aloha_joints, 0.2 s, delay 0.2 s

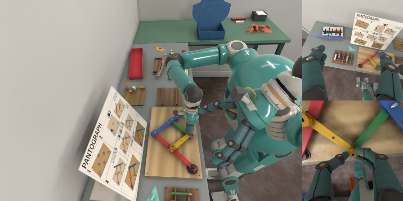R joints 107 25 -69 107 88 -95 -155, 348 80 62, -2 1 -100, -17 -99 -1, 14, tips 0 -17 145, 12 14 146, -12 14 147. L joints 89 132 -19 116 -59 82 -55, 378 376 435, 68 -2 -74, 3 -100 6, 126, tips 0 75 145, 12 -74 147, -12 -74 147. Torso joints 408. Base. Camera 505 652 809, 3 -73 -68, -100 2 -6
[1.559, 2.305, -0.333, 2.024, -1.038, 1.433, -0.968, 1.00, 0.000, 0.075, 0.145, 0.012, -0.074, 0.147, -0.012, -0.074, 0.147, 1.875, 0.428, -1.202, 1.872, 1.533, -1.654, -2.708, 0.11, 0.000, -0.017, 0.145, 0.012, 0.014, 0.146, -0.012, 0.014, 0.147, 0.408, 0.000, 0.000, 0.000]

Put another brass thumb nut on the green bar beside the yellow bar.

[1.559, 2.305, -0.333, 2.024, -1.039, 1.433, -0.968, 1.00, 0.000, 0.075, 0.145, 0.012, -0.074, 0.147, -0.012, -0.074, 0.147, 1.870, 0.428, -1.206, 1.872, 1.526, -1.650, -2.711, 0.00, 0.000, -0.007, 0.141, 0.012, 0.010, 0.145, -0.012, 0.007, 0.144, 0.408, 0.000, 0.000, 0.000]
